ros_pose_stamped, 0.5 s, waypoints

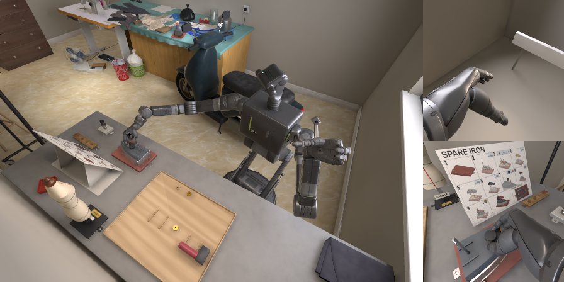R 596 -567 105, 38 50 -77, 79 -61 -1, 15, tips 15 26 124, 15 67 125, 7 45 62, -10 42 56, -22 42 51. L 412 308 663, 84 -32 44, 0 -81 -59, 96, tips 15 12 123, 21 -106 124, 4 -106 125, -13 -107 122, -28 -104 102. Base. Camera 896 348 1088, -51 -44 -74, -68 73 3
right_pose: {position: {x: 0.5961, y: -0.5669, z: 0.1046}, orientation: {x: -0.846, y: -0.414, z: -0.300, w: 0.151}}
right_gripper: {position: 0.0151}
right_thumb: {thumb_x: 0.0149, thumb_y: 0.0261, thumb_z: 0.1242}
right_index: {index_x: 0.0148, index_y: 0.0673, index_z: 0.1251}
right_middle: {middle_x: 0.0068, middle_y: 0.0453, middle_z: 0.0624}
right_ring: {ring_x: -0.0100, ring_y: 0.0422, ring_z: 0.0559}
right_little: {little_x: -0.0219, little_y: 0.0418, little_z: 0.0508}
left_pose: {position: {x: 0.4117, y: 0.3085, z: 0.6632}, orientation: {x: -0.454, y: 0.272, z: -0.836, w: 0.146}}
left_gripper: {position: 0.0960}
left_thumb: {thumb_x: 0.0150, thumb_y: 0.0120, thumb_z: 0.1231}
left_index: {index_x: 0.0211, index_y: -0.1057, index_z: 0.1242}
left_middle: {middle_x: 0.0040, middle_y: -0.1062, middle_z: 0.1253}
left_ring: {ring_x: -0.0126, ring_y: -0.1069, ring_z: 0.1215}
left_little: {little_x: -0.0281, little_y: -0.1044, little_z: 0.1022}
base: {forward: 0.0000, left: 0.0000, turn_left: 0.000}

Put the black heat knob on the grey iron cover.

right_pose: {position: {x: 0.5963, y: -0.5675, z: 0.1030}, orientation: {x: -0.846, y: -0.414, z: -0.300, w: 0.150}}
right_gripper: {position: 0.0143}
right_thumb: {thumb_x: 0.0149, thumb_y: 0.0251, thumb_z: 0.1242}
right_index: {index_x: 0.0147, index_y: 0.0684, index_z: 0.1252}
right_middle: {middle_x: 0.0068, middle_y: 0.0445, middle_z: 0.0629}
right_ring: {ring_x: -0.0106, ring_y: 0.0418, ring_z: 0.0565}
right_little: {little_x: -0.0212, little_y: 0.0410, little_z: 0.0514}
left_pose: {position: {x: 0.4117, y: 0.3085, z: 0.6633}, orientation: {x: -0.454, y: 0.271, z: -0.836, w: 0.146}}
base: {forward: -0.0001, left: 0.0001, turn_left: 0.000}
